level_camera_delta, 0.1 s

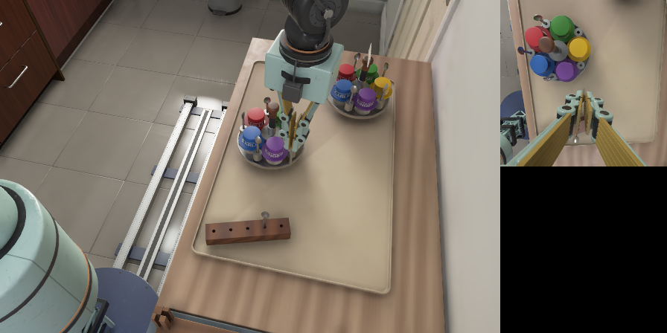R 95 678 558, 0 100 -1, 92 -1 -40, 4. Camera 1684, 0 81 58, 100 0 0

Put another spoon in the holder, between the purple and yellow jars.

R505502536501534500496
